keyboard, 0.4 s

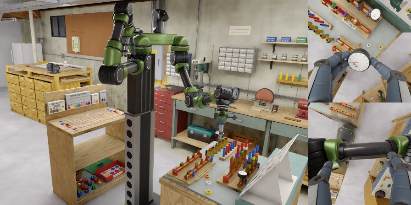R -139 90 1353, 0 100 0, -30 0 -95, 126, tips 0 -75 146, 12 74 147, -12 74 147. L 396 533 1270, 3 98 17, -19 18 -97, 43, tips 0 31 145, 12 -29 147, -12 -29 146. Base. Camera 1733, 1 27 96, 100 -3 0

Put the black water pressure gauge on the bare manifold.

L> a66 f65 w2 q1 x15
